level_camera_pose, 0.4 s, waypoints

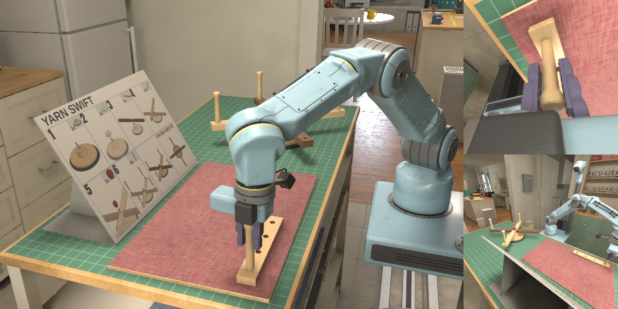R 30 462 678, 0 100 0, -88 -1 48, 19. Base. Camera 551, -1 40 92, 100 2 0
R507616420500600500412499548019 B500500500

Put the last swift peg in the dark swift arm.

R507601420499600500412499548000
